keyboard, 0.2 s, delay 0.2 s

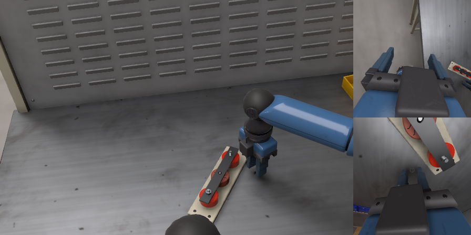R 126 972 823, 0 100 0, -52 0 85, 27. L -135 719 353, -49 86 13, 20 -4 98, 94. Base. Camera 1002, -6 68 73, 100 9 0

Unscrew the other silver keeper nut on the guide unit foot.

R> a8 r22 s6 e22
